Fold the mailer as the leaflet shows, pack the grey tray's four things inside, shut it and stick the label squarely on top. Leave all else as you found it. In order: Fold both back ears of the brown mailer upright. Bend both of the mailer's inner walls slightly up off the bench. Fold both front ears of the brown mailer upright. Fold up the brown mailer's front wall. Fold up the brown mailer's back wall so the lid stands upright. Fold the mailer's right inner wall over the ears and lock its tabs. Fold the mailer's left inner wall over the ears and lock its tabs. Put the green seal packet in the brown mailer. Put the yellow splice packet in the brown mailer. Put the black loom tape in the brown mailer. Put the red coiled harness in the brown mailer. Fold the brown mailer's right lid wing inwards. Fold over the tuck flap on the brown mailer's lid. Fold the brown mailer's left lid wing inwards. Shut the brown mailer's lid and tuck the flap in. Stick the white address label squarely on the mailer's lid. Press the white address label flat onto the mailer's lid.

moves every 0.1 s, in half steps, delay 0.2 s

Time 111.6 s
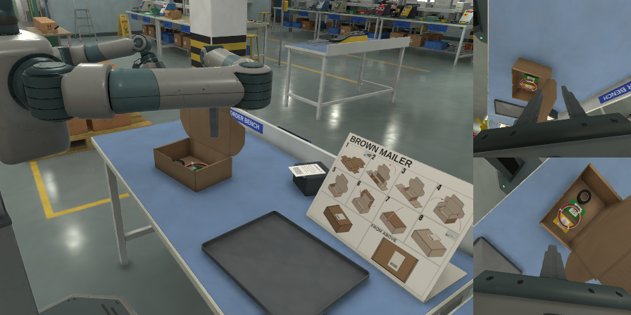C526 R485619538500600500527500596000e508555456 L435615619546583468538514592050e320575631

R599448552500558500500 L556456473500560463500
R598470565500558500500 L538470478500544474500
R591490568501552497500
R563500552501536497500
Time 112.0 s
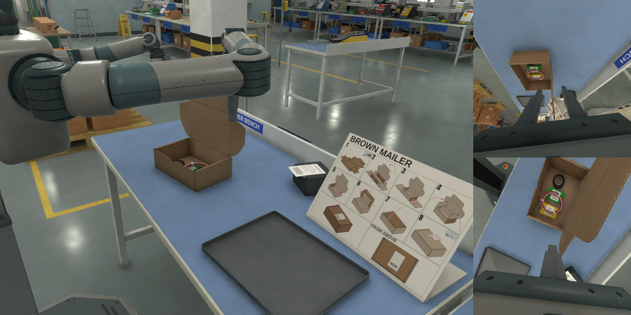C526 R503608546499600500561501579000e506547462 L446607615549571449571501570050e332578630

hold
R509500507501506497500
hold
hold
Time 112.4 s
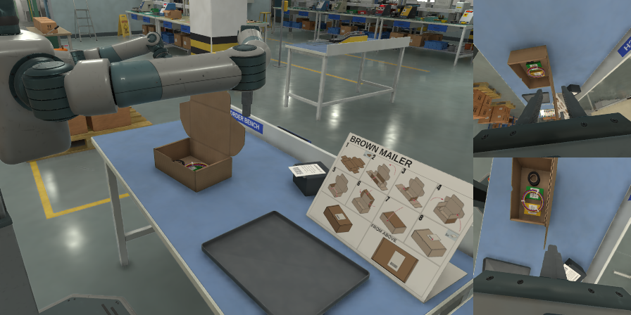C526 R511608553499600500573501568000e504547468 L447606614548570447574500568050e333578630

hold
hold
hold
L500498496
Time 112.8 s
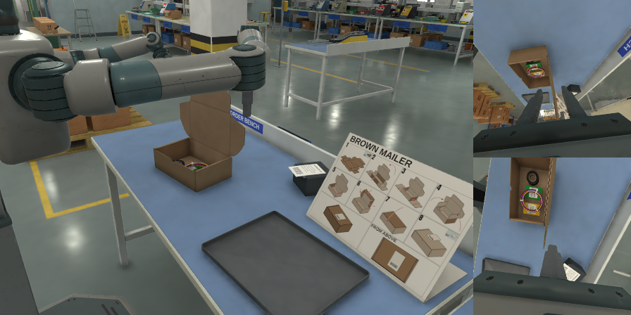C526 R511608553500600500573500568000e504547468 L447606614548570448574500568050e333578630

hold
hold
R498506496 L515520479500500500494
R497512497 L528542463
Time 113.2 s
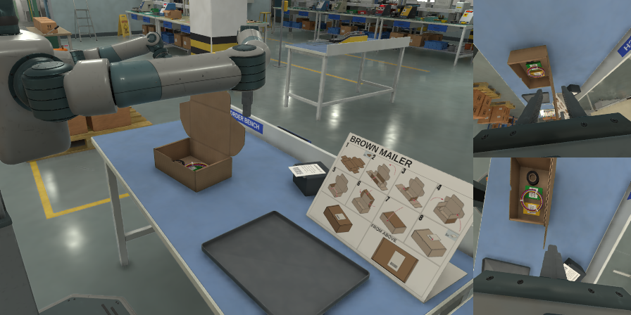C526 R511608553500600500573500568000e504547468 L447606614548570448574500568050e333578630

R497518497 L539560447
R497518497 L542566446
R497518497 L544566445
R495518498 L541564446500500500492e539532484
